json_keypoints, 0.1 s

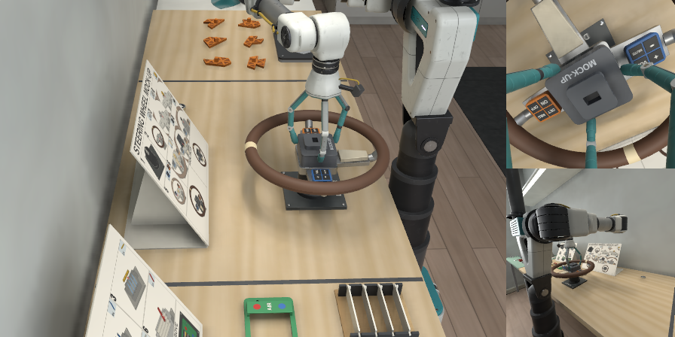R 290 81 141, 0 0 -100, 88 47 0, 95, tips 0 -54 199, 45 26 199, -48 29 200. Base. Camera 568 1324 957, -8 -81 -58, -100 8 2
{"arm": {"points": [290.3, 81.2, 260.8, 239.6, 54.2, 140.7, 341.2, 108.6, 140.9], "thumb": [0.0, -54.0, 198.9], "index": [45.2, 26.0, 199.2], "middle": [-47.8, 28.7, 199.7]}, "base": [0.0, 0.0, 0.000]}

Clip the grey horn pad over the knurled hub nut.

{"arm": {"points": [291.3, 80.0, 269.5, 240.1, 52.0, 149.7, 342.5, 107.1, 149.4], "thumb": [0.0, -54.9, 198.9], "index": [45.1, 26.0, 198.8], "middle": [-48.6, 29.6, 199.6]}, "base": [0.0, -0.2, 0.000]}
